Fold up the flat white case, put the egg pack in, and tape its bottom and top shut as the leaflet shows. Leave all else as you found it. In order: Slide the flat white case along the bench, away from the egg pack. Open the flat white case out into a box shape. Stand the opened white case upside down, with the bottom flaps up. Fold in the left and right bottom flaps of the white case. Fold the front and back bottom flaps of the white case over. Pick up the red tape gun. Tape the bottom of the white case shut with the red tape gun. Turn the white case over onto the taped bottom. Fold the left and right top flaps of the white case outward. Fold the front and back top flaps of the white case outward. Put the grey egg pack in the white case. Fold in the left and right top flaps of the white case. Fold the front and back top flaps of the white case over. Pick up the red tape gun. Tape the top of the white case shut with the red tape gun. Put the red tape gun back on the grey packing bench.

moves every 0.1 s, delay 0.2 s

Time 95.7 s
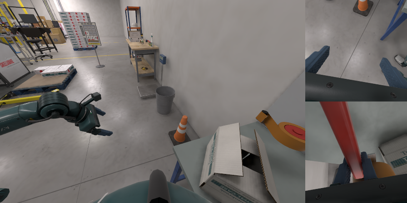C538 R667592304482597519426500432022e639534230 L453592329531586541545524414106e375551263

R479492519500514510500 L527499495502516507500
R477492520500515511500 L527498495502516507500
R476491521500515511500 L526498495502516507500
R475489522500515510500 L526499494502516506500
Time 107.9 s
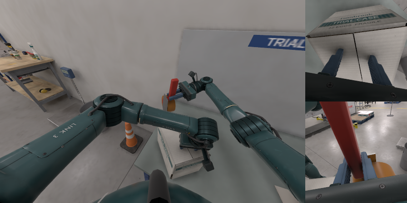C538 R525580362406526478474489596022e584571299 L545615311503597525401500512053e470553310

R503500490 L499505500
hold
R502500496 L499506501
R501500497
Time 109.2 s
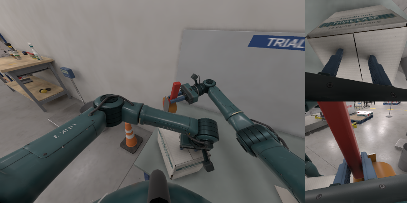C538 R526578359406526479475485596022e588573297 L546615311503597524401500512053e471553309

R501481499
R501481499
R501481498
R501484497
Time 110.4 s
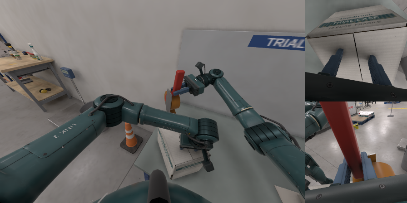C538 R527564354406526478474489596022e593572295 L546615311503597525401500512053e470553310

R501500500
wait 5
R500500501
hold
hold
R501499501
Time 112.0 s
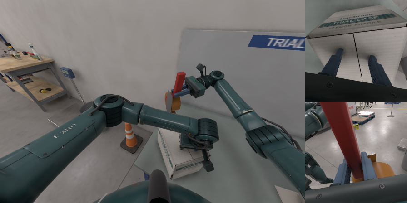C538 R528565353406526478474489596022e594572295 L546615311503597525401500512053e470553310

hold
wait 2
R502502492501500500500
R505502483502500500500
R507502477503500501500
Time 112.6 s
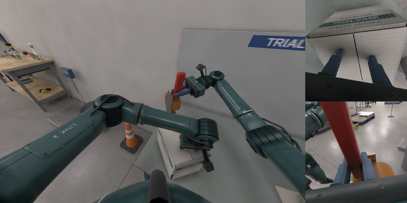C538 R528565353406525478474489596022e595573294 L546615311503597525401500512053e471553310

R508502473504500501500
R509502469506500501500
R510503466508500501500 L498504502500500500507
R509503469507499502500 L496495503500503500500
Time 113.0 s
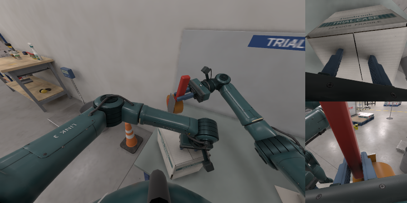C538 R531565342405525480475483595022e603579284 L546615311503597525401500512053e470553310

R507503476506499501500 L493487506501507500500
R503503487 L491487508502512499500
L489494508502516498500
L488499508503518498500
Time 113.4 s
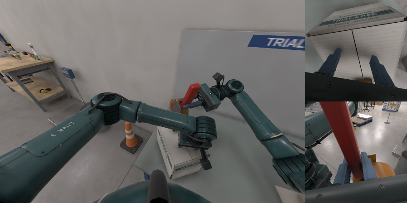C538 R533566331405525482475473593022e609583276 L544613312505597525401500517060e468551311

L487500508503518498500
R500502500500500500500 L488500508503517498500
L488500508503517498500
L487500508503517499500
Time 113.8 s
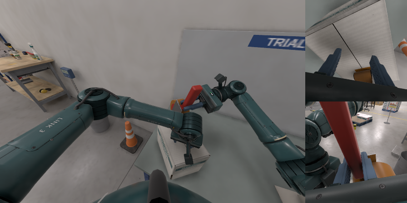C538 R534566330405525482475472593022e609583275 L538611316516595527411502545060e455548313

R500502500 L487500509503518499500
L487500508502518498500
L487500508502518498500
L487501507503517498500
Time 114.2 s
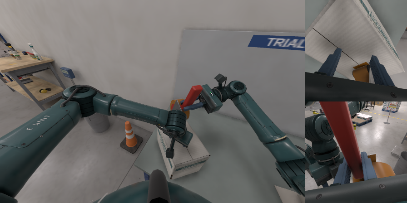C538 R534566330405525482475472593022e609583275 L533611320525593526426501567060e444547314

L488503506503515498500
L488511503502510499500
L489518499500504500500
L493514498
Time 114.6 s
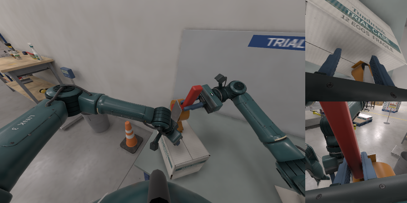C538 R534566330405525482475472593022e610583275 L527612322533591523444500583060e435547313

hold
hold
hold
L498507500
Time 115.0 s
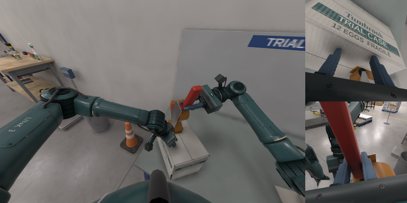C538 R534566330405524482475471593022e609583275 L525615322535591523445500584060e433548313

L498508500
hold
L498509500
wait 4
R506504483506500501500
R511507465513500503500
R513510454516500504500
R513512451515499503500
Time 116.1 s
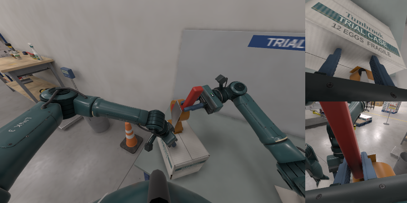C538 R535566325404524484476464590022e614586267 L525615322535591523445500584060e433548313

R513514450515499503500
R514516450515499503500
R513519450515499503500
R512520451515499503500
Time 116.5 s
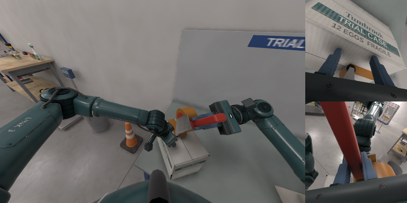C538 R541571304402520491480439577022e621588241 L525615322535591523445500584060e433548313

R512522452514499503500
R512524453514499503500
R512526454514498503500
R511526456513498503500
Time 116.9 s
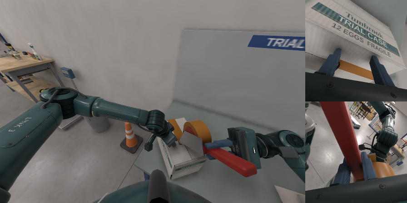C538 R546579284401515497486419557022e616591211 L525615322535591523445500584060e433548313

R510524461510499502500
R508520467507499501500
R507515473504499500500
R506511478501499500500
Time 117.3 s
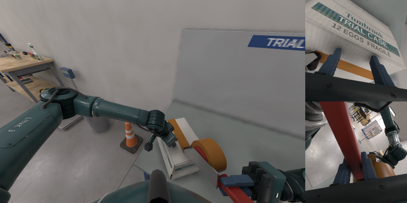C538 R551588267400509499491407535022e602591191 L525615322535591523445500584060e433548313

R505508482499499500500
R504506485498500499500
R504502486497500499500
R504500487498500499500
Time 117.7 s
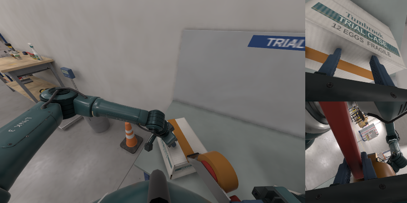C538 R553592257400507499493404528022e596588183 L525615322535591523445500584060e433548313

R503501490
R502504493
R500507498
R499510501
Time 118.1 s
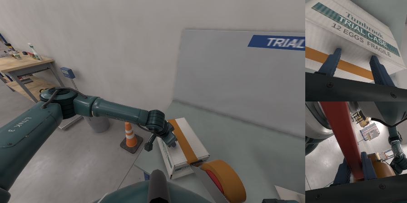C538 R555593252400508499492405530022e594585179 L525615322535591523445500584060e433548313

R499510503
R500507503
R500504503
hold
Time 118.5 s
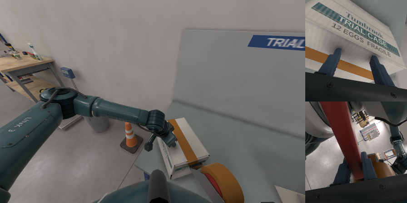C538 R555597252400508499492405530022e594586179 L525615322535591523445500584060e433548313

hold
hold
R500499502
R499499504
hold
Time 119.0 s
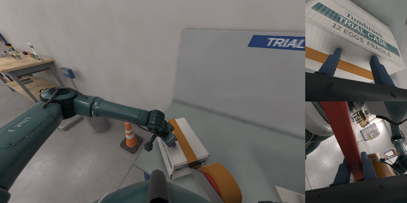C538 R555598253400508499492405530022e594587180 L525615322535591523445500584060e433548313

hold
hold
R500500502
R499500504
hold
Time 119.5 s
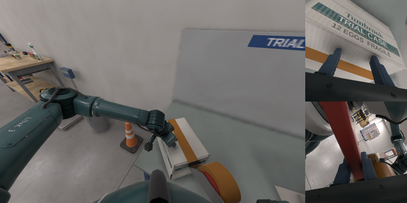C538 R554598254400508499492405530022e594587180 L525615322535591523445500584060e433548313

hold
R500499501502500501500
hold
hold
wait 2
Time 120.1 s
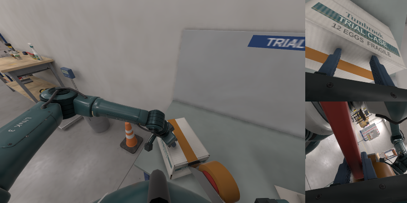C538 R554598254400508499492405530022e594588181 L525615322535591523445500584060e433548313

R499499503
R499499505
hold
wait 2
R499501504
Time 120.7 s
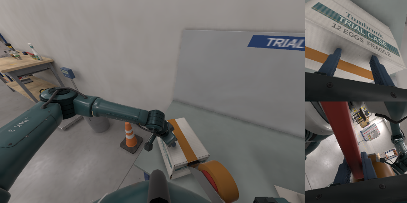C538 R554598255400508498492405531022e595588182 L525615322535591523445500584060e433548313

R499504505
R499507505
R500510504
R500511504
R499511504
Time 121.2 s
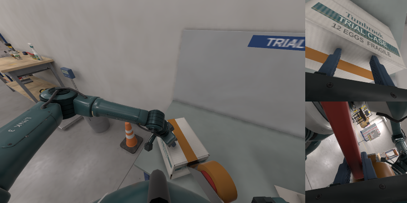C538 R554600255400508498492405531022e595589182 L525615323535591523445500584060e433548313

R499508504
hold
hold
R499500504
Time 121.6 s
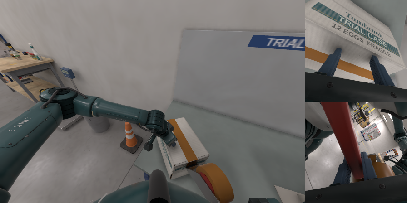C538 R554604255400508498492405532022e594590183 L525615323535591523445500583060e433548313

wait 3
R498490509498501499500
R497480515492501498500
R496476519490501497500
R495478520489502498500
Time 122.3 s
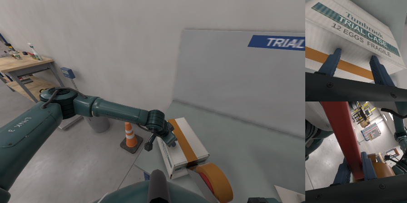C538 R553602257401510498490408537022e598589184 L525615323535591523445500583060e433548313

R495479521489502498500
R495480522489502497500
R495481524488502497500
R495482525488502497500
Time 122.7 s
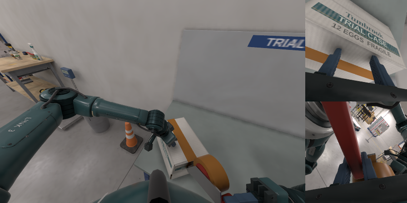C538 R552593263401515495484419557022e608587192 L525615323535591523445500583060e433548313

R495485524490502497500
R495487523491502497500
R497490520494502498500
R498494516497502499500
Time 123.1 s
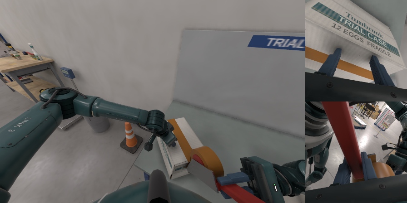C538 R549586271402520490480435574022e619584205 L525615323535591523445500583060e433548313

R499497512
hold
R500500506
hold
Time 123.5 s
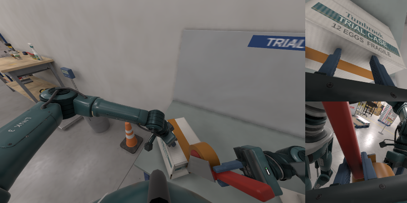C538 R548584275403521488478443579022e622583210 L525615323535591523445500583060e433548313

hold
R523500503507502501500 L499489499
R545501499509502502500 L498472499498498500506
R551502492511501503500 L496469501497494497500
R546505488513500504500 L490481500494490495500
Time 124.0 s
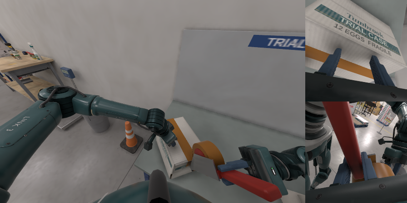C539 R558584275402520492480438576022e620583205 L525609322534591522444501583061e432545312

R542508487516499504500 L487492501492488494500
R540509487518499504500e492502489 L487497502492486493500
R539509486518499504500e497496491 L487499501492486493500
R535508487518499504500e502492494 L486499501492486493500
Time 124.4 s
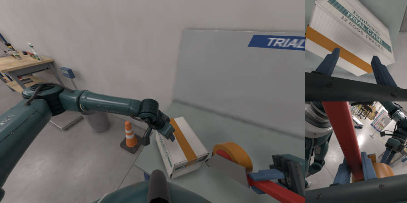C538 R577587270401516496485422561022e615585199 L520604322539590519431514571066e424545310

R524506496517497502500e509490502 L486499501492485494500
R511505506516494498500e515489511 L485499501492485494500
R497503516515492494500e520487519 L486498502492485494500
R487501523514491492500 L486499501492486494500
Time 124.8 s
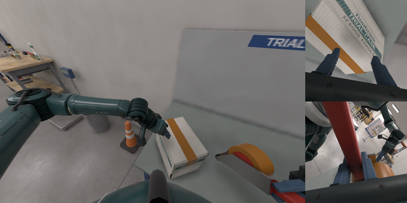C538 R587590269401515495484410540022e619581200 L513603323543588517420529552066e415548307

R483500526514490491500 L486499501492486494500
R483500527514491491500 L486498502492486494500
R483500527514491492500 L486498502492486494500
R484500526514491492500 L485499501492485494500
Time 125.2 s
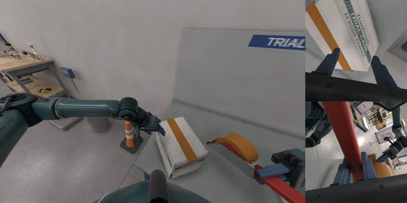C538 R580590279406530485468407518022e626578212 L507602323548586517414542530066e407550303

R484500527515490491500 L485499501492485494500
R483500528514491491500 L485499502492486494500
R484500528514491492500 L486498502492486494500
R484499527514491493500 L486498502492485495500
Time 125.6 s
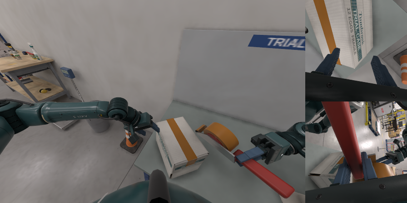C538 R573591290414545478455411495022e631574228 L501602324552584517415552505066e400551297

R484499528514491492500 L485499501492485495500
R484499529514491492500 L484499502492485495500
R484499529514491492500 L484498502492485495500
R483499528514491493500 L485498502492486495500
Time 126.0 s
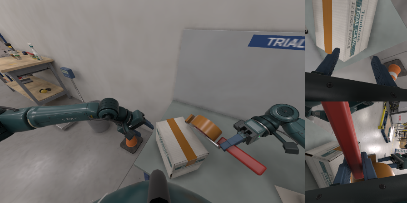C538 R566591302424561476446421471022e628576245 L495601325554582519421557479066e393552291

R483499528514490493500e487501537 L486498502492486495500
R484499529514490492500e487496537 L485498502492485495500
R484499530514491492500e486494535 L484499502492485495500
R483499529514491493500e488490532 L484499502492485495500
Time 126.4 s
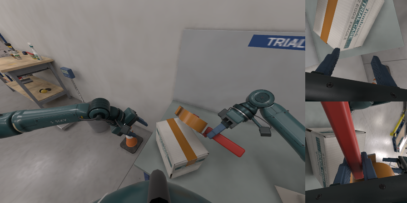C538 R559591314437574479443436448022e622578261 L488600326556580522433559456066e388552286

R484499529514490493500e486490531 L484498502492485495500
R485498529514490492500e483493530 L484498502493485495500
R484498528513491493500e483492528 L484498502493485496500
R484498527513491493500e486487525 L483499502492485496500
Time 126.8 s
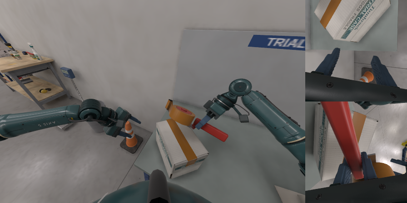C538 R552591327450585486445456429022e616574275 L481599327557578525450557435066e383552279

R485498528513491493500e485486524 L483499502492485496500
R485498529514490493500e482489523 L483498502493485496500
R484498530514490493500e480492522 L483498503493485495500
R484497530514490492500e479492521 L483498503493484495500
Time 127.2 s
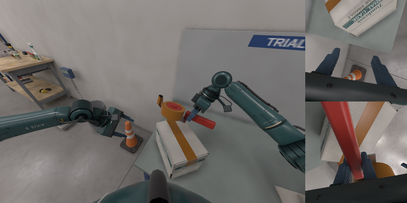C538 R546591339463593496452477415022e608569286 L474599328555578529470551420066e379550273

R483497529513490492500e479490520 L482499502493484496500
R485497527512491494500 L482498502493485496500
R491498517508495497500 L482498503493485496500
R497498506 L482499503493484496500
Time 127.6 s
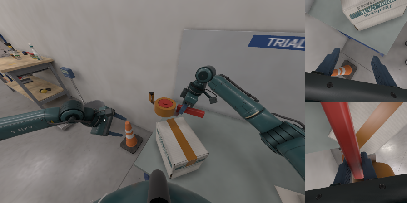C538 R539591350474596508462497407022e601566293 L467598329554578533490544411066e377549269

R500498500501500501500 L482499502493484496500
L481498502494484496500
L480498503494484496500
R500499500499500502500 L480498503494484496500
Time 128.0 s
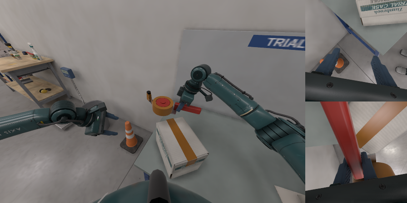C538 R538590353476596512465503406022e599565295 L458597330550578538518533407066e374547261

L481498503494484496500
L480498502494484496500
L479499502494483497500
L478499503494483497500
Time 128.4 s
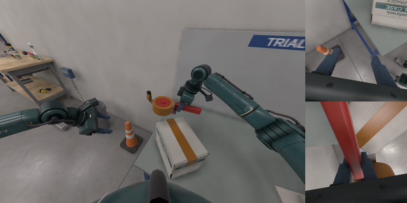C538 R538590353475596511465502406022e598565295 L450597331545579542542523412066e372545256

L479498503495484496500
L479498502495484496500
L478498502495483497500
L478498503495483497500
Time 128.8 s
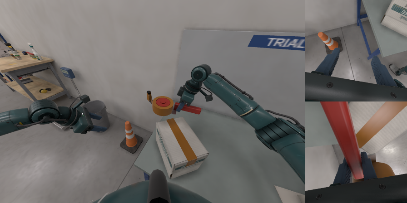C538 R538590353475596511465502406022e598565295 L440596333539580546563513424066e371543251

L477498503496483497500
L477499503496484497500
L476499502496483497500
L478498502496484497500
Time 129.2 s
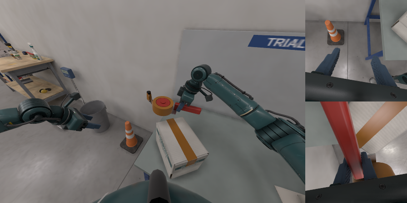C538 R538590353475596511465502406022e598565295 L431595334531582549581505442066e370541247

L486499501498491499500
L495499501499497500500
hold
hold
